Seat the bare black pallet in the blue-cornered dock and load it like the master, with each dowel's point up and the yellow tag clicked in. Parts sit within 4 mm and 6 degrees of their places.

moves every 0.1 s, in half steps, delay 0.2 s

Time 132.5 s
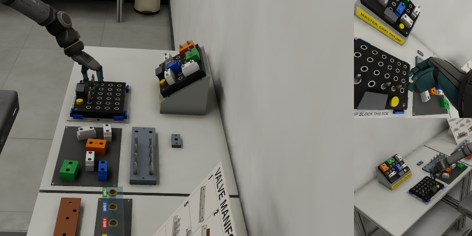C533 R450694587500600498592499462016t512525605i518554606m504553605e370606558

R612498398
R603498388501500498500
R593500380
R582500371503500499500
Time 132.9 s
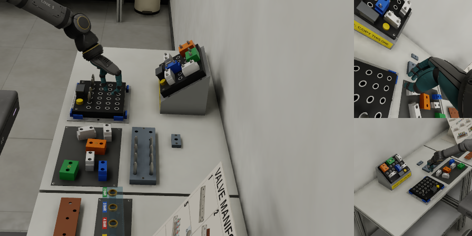C533 R467692575499600498592500462017t512525605i518554606m504554605e377608558

R571500367
R559504369
R548512375
R534536399
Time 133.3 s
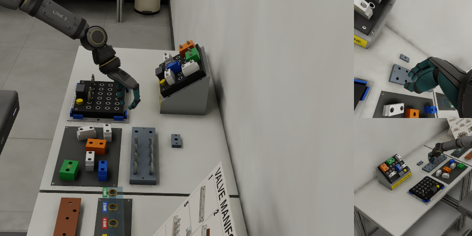C533 R481692556499600500592501462017t512525605i518554606m504554605e385611556

R523558425
R513574456
R507578477
R502570490
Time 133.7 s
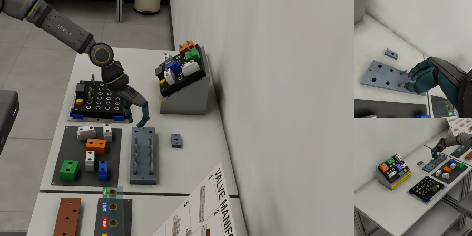C533 R487696539499600500592501462017t512525605i518554606m504554605e392614551

R501556498
R500534500
hold
hold
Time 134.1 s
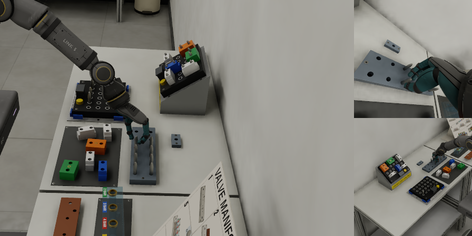C533 R488708537499600500592500462017t512525605i518554606m504554605e398617552

hold
hold
Rt501506500i499493500m500495500
hold
Rt500506500i500493500m500495500
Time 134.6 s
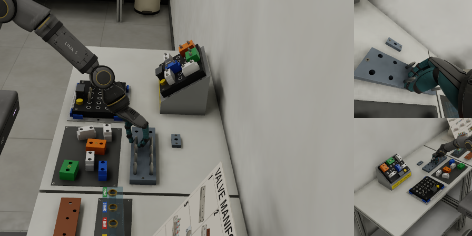C533 R488710537500600500592500462017t512525605i518554606m504554605e399618552

Rt500505500i500492499m500495500
Rt500501500i500498499m500495500
Rm500495500
Rt501505498i500495498m500500499
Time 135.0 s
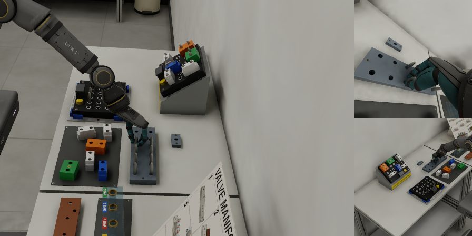C533 R488710537500600500592500462005t512529605i518547606m504547606e399618552

Rt501509497i500492498m500500499
R500492500t501508498i500494499
R500480500t501506499e490492487
R493464506502500501500
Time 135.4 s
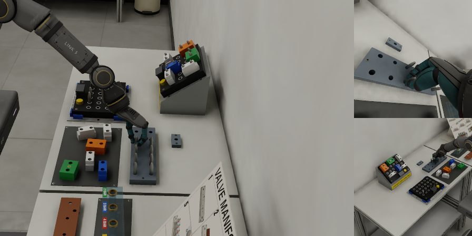C533 R488710537500600500592500462003t512530605i519546606m504546605e399618552

R483450517504500501500i499494498
R462448541507500503500
R438456568510500506500
R418470592513500510500
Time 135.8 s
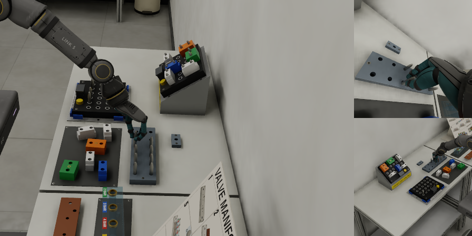C533 R487704538499600501592501462003t512530605i519546606m504546605e396616550

R406484607515500510500
R398492614517500511500t502507498i499494498
R396498615517500511500i499493498
R397500612516500513500
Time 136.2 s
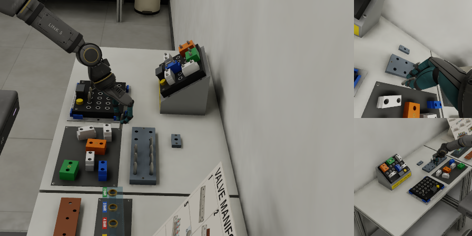C533 R474700552496600508592507462003t512530605i519546606m504546605e386610552

R400502609516500513500
R410504600515498510500t502507498
R422506587513500510500
R439512566510500508500
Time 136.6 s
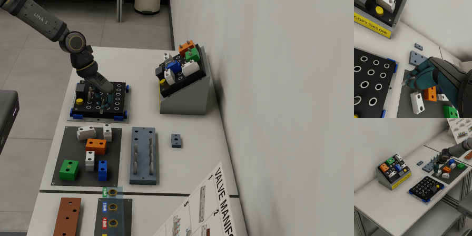C533 R458699570490598516592516463003t512531605i519546606m504546605e375607554

R461518543507500505500
R480520522
hold
hold
